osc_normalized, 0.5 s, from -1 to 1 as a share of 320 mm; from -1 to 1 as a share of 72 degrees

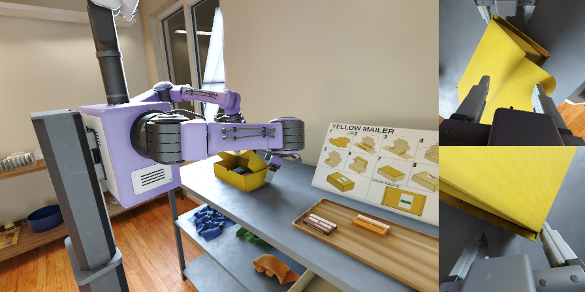R 609 -125 54, 3 42 -91, 85 47 24, 80. L 513 -37 203, 23 0 -97, -93 -29 -22, 66. Base. Camera -154 -670 469, 63 73 -27, 74 -67 -8

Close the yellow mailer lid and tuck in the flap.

[-0.008, 0.021, 0.005, 0.006, 0.006, -0.029, -0.71, 0.017, 0.020, -0.032, -0.009, -0.012, -0.072, -0.41, 0.000, 0.000, 0.000]
